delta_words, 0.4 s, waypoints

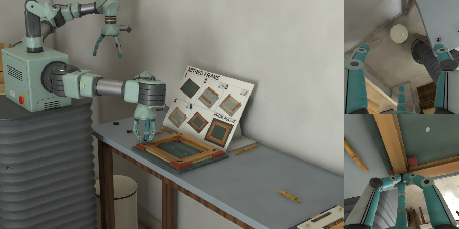R -104 766 1944, 1 100 0, -12 0 -99, 7, tips 0 -10 146, 11 6 146, -10 6 146. L -298 525 2487, 0 100 0, 61 0 -79, 142, tips 0 82 147, 71 -41 147, -71 -41 147. Base. Camera 816, 0 32 95, 100 -1 0

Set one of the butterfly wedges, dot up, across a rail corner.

R right 1 down 4 away 1 close 7t500505498i494497497m508498496 L right 0 B500500500
